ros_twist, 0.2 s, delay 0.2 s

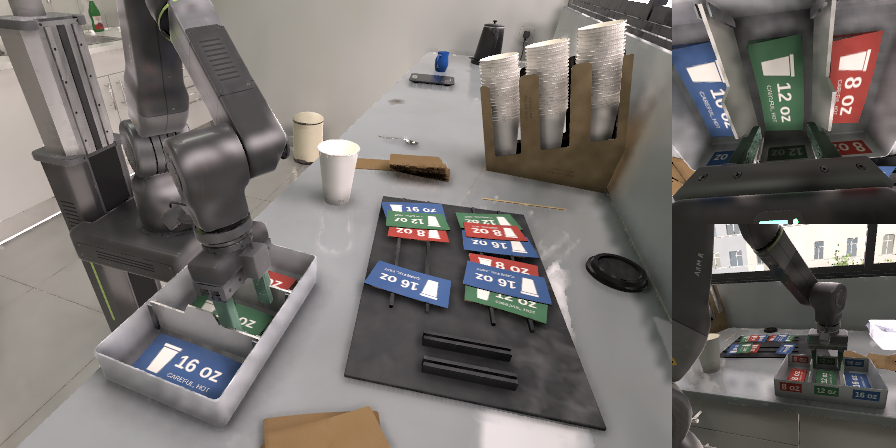R 417 -289 41, 18 -1 -98, 7 100 0, 66. Base. Camera 630 -626 448, -22 80 -55, 96 29 4

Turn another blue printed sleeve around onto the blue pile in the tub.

twist: {linear: {x: 0.000, y: -0.001, z: 0.138}, angular: {x: 0.00, y: 0.00, z: 0.00}}
gripper: {position: 0.066}
cmd_vel: {linear: {x: 0.000, y: 0.000}, angular: {z: 0.00}}
